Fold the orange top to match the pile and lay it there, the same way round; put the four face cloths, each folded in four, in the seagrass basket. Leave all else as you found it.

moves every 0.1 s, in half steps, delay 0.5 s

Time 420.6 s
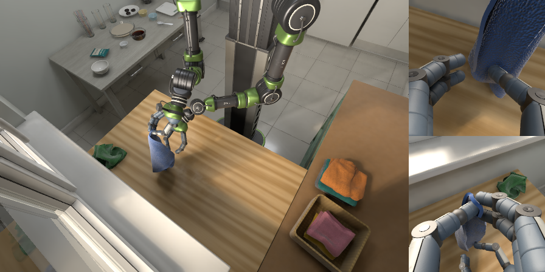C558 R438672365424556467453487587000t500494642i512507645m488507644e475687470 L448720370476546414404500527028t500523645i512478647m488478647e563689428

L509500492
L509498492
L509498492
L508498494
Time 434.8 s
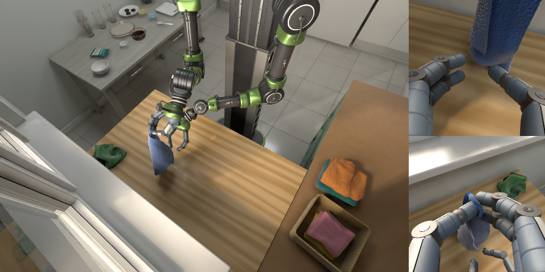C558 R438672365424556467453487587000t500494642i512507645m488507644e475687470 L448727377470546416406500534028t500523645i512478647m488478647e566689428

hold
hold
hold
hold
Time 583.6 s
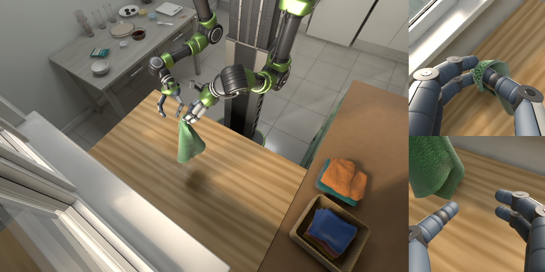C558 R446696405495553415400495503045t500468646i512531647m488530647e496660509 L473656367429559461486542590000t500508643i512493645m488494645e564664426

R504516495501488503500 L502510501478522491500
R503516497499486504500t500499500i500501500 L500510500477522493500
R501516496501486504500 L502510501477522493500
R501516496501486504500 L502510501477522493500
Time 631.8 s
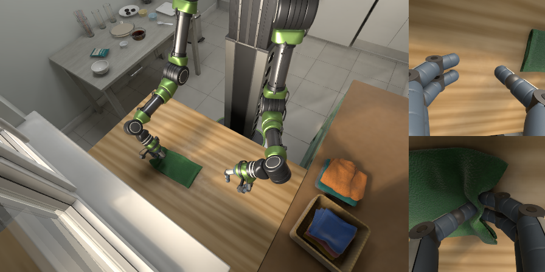C558 R423749376503600498413504549001t500492642i512510645m488510645e453680457 L517716324469595494416476549044t500531645i512470646m488470647e563686402

R533468483505500510500t500514494
R535472482505500510500
R537474482505500510500m500486494
R538478480505500510500t500514493i500487494
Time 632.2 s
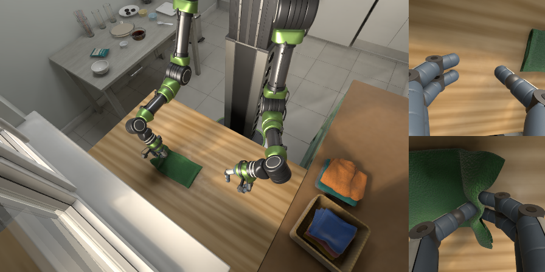C558 R426742374497600501413497549001t500492642i512510645m488511645e456681457 L517716324469595494416476549044t500531645i512470646m488470647e563686402

R538480480505500512500i500486494
R540482479503500511500
R542486480503500511500
R542490480503500509500
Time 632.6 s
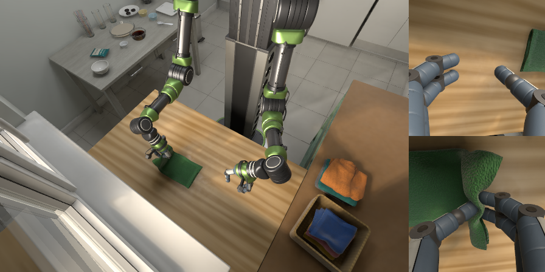C558 R431737371491600504414490549001t500492642i512510645m488511645e459681456 L517716324469595494416476549044t500531645i512470646m488470647e563686402

R542494480505498510500
R540498479505498510500
R540500479505498512500
R540502479503500511500
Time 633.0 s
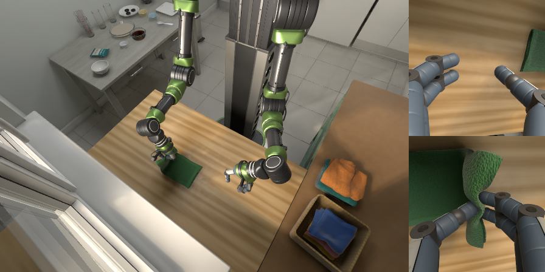C558 R437734367484599506414483549001t500493642i512510645m488511645e462680453 L517716324469595494416476549044t500531645i512470646m488470647e563686402

R540506481503500511500
R540510481503500509500
R537512482505500510500
R537516482505500510500
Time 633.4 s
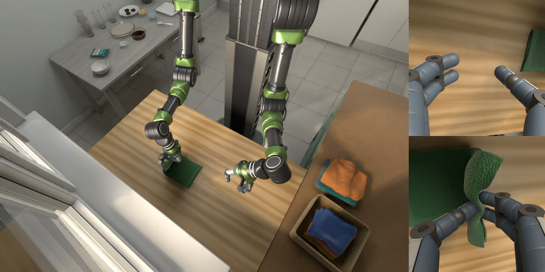C558 R444732363478597509415477548001t500493642i512510645m488511645e464679450 L517716324469595494416476549044t500531645i512470646m488470647e563686402

R535520484505500512500
R532522485503500511500
R532524485503498511500
R529526486503498509500
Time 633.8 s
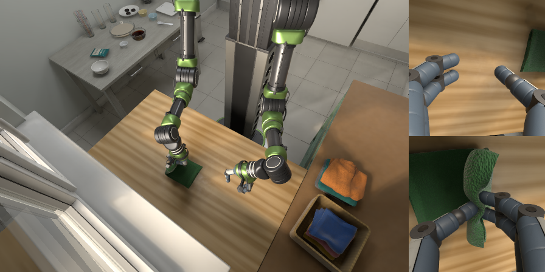C558 R451733360472595511417470547001t500493642i512511645m488511646e468678447 L517716324469595494416476549044t500531645i512470646m488470647e563686402

R527530488503498509500
R524532489503500509500
R521534492505500510500
R519536491505500512500
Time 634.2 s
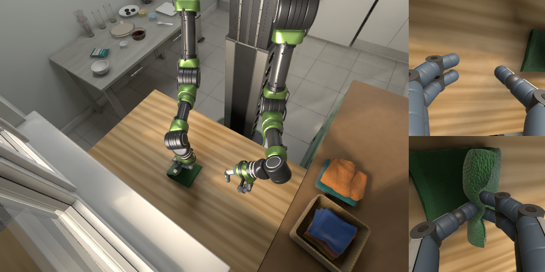C558 R456737356466593514419464546001t500493642i512511646m488511646e471676443 L517716324469595494416476549044t500531645i512470646m488470647e563686402

R516538495505498512500
R514538496503498509500
R509526499502498507500
hold
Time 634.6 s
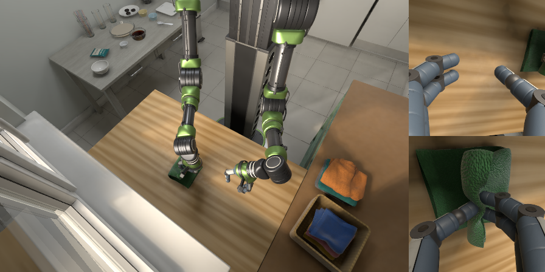C558 R461742354461591516421458545001t500493641i512511646m488512646e473674439 L517716324469595494416476549044t500531645i512470646m488470647e563686402

hold
hold
hold
hold
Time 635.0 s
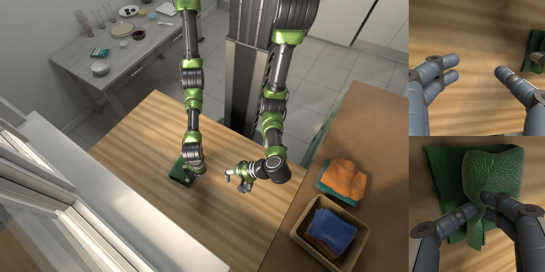C558 R464748352455587519424451543001t500494641i512511646m488512646e476670434 L517716324469595494416476549044t500531645i512470646m488470647e563686402

R504496501493502487500
R506492500486502477500t500507497i500490496m500490496
R507490498482502471500t500497502i500499499m500498499
R507492498484500472500t500489504i500506501m500505501
R507496498486500477500t500486504i500509501m500508501
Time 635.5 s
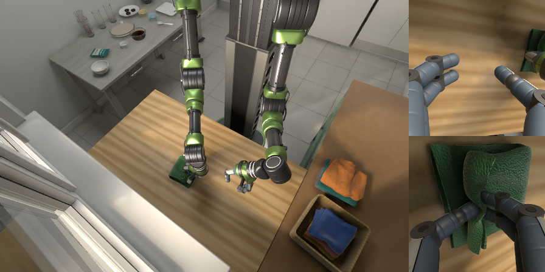C558 R464750352453586519425450542001t500494641i512511646m488512646e476669432 L517716324469595494416476549044t500531645i512470646m488470647e563686402

R509498499488500479500t500488503
R511500497489500482500i500506500m500506500
R512498495490500484500t500497500
R514500494
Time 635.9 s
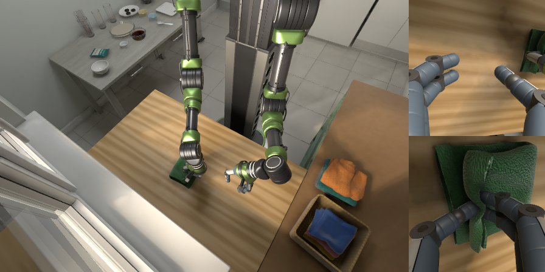C558 R466749351464592513420462546003t500491643i512511646m488512646e475672436 L517716324469595494416476549044t500531645i512470646m488470647e563686402

R517498493498500493500i500501500m500501500
R519498491497500495500
R519496491496500492500
R519496493
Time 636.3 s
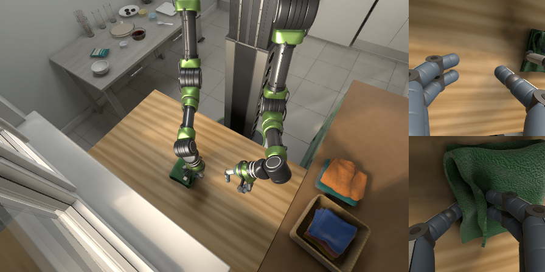C558 R468749350475597506416475548024t500478646i512520647m488520647e473674440 L517716324469595494416476549044t500531645i512470646m488470647e563686402

R517492493496500492500
R515488492
R515482492
R514476494498500499500
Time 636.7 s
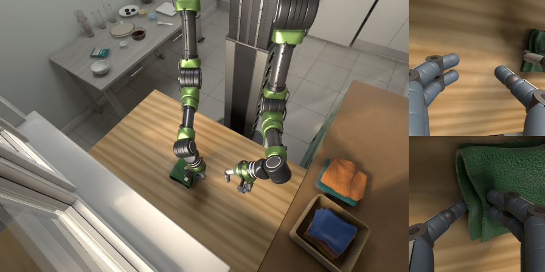C558 R470749348479598504415480549026t500478646i512521646m488521647e472674440 L517716324469595494416476549044t500531645i512470646m488470647e563686402

R512472495
R509472499
R504470501501500503500
R503468503
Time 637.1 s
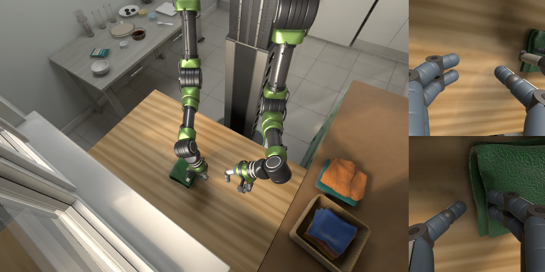C558 R473748347483598503414484549026t500478646i512521646m488521647e473674439 L517716324469595494416476549044t500531645i512470646m488470647e563686402

R501464503503500503500
R501460503503500505500
R501460503
R503462503501500504500
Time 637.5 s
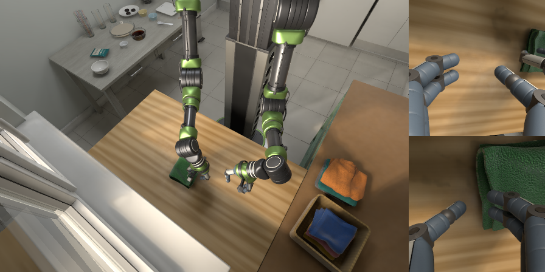C558 R475744346483598502414484549026t500478646i512521646m488521647e474674439 L517716324469595494416476549044t500531645i512470646m488470647e563686402

R501468503501500503500
hold
R499488502
hold
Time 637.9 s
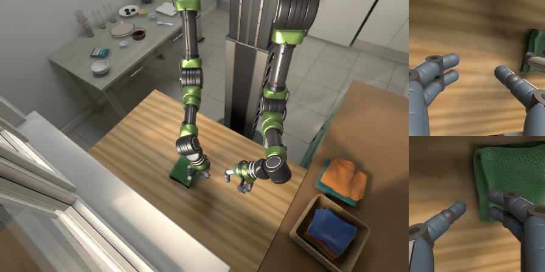C558 R476738346481598503415481549026t500478646i512521646m488521647e474674439 L517716324469595494416476549044t500531645i512470646m488470647e563686402

hold
hold
R495496509t500499500i500501500m500501500 L494498506
R489494513497498501500t500498500i500503500m500502500 L489498509499500497500
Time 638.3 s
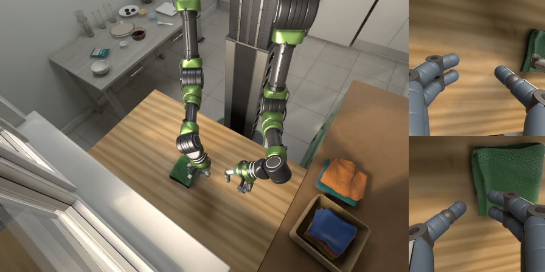C558 R476733346479598504415480549026t500478646i512521646m488521647e475674439 L517716324469595494416476549044t500531645i512470646m488470647e563686402

R481490519496498501500 L481498513
R476488524494496500500t500497500i500504500m500503500 L479498514499500496500
R470486528494496500500m500503500 L474498517499500496500
R470486530492496500500t500496500i500503500m500504500 L471500518500500494500i500499500
R464484535491496501500i500503500 L469502520500498494500
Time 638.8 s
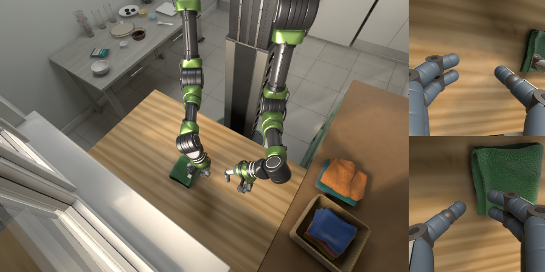C558 R476733346479598504415480549027t500477646i512521646m488521647e475674439 L517716324469595494416476549044t500531645i512470646m488470647e563686402

R461482538489494501500t500496500i500503500m500504500 L466502521500500494500
R457480543489494501500t500496500i500504500m500504500 L461502523498500493500
R454480546488492498500m500504500 L459502525499500491500
R453480550487492500500t500495500i500505500m500505500 L454502527499500491500
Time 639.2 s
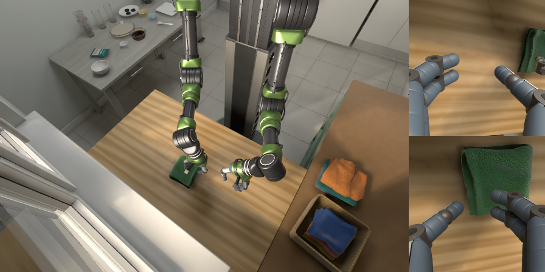C558 R472731350479598501414481548033t500474646i512525646m488525647e473676443 L513716326472596494415478549044t500531645i512470646m488470647e562686404

R450482551487492500500 L452504527499498491500t500501500
R452482552487492500500t500494500i500506500m500505500 L449504530499500491500
R452484552487494500500t500497500i500504500 L449506530499500489500
R454486553487494500500t500495500i500506500m500506500 L446506531499500489500
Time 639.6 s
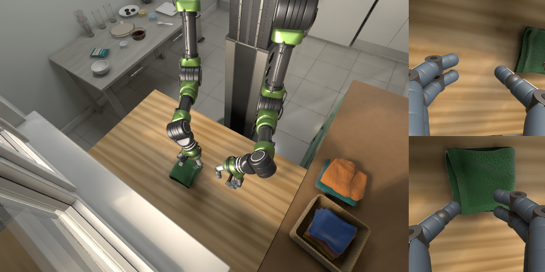C558 R465728355479598494413484546042t500470646i512529647m488529647e472680451 L508716329476597493415482549044t500531645i512470646m488470647e560686405

R456490553489494501500i500504500m500504500 L446506531499500489500
R456490553490494499500t500494500i500505500m500506500 L446506531499498489500
R456490553492494500500t500496500m500503500 L446508531499498491500
R455490555492494500500t500495500i500505500m500505500 L444508531499500491500
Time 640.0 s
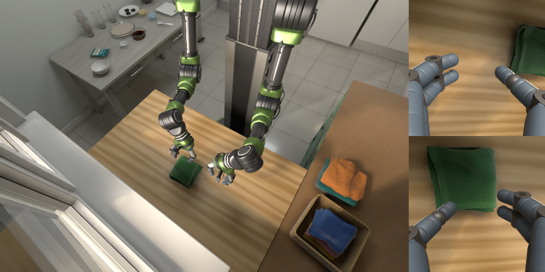C558 R457725363480597485411488543052t500465646i512534647m488534647e470684461 L500717333481598492413487548045t500532645i512470646m488470647e558686407

R455492555491494501500 L444510531499500491500
R457492556489494501500t500495500i500505500m500505500 L444508533499500491500
R457492556489496501500i500504500m500504500 L444510533499500489500
R459492556489496501500t500495500i500505500m500505500 L443510535499500489500
